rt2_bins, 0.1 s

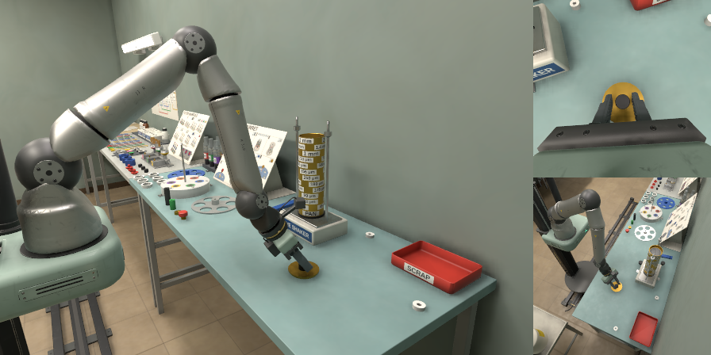R 540 -182 27, 56 -15 -82, -26 -97 0, 34. Base. Camera 44 -810 500, 51 81 -29, 84 -54 -3

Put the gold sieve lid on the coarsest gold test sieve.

0 128 128 128 128 128 128 254 128 128 128
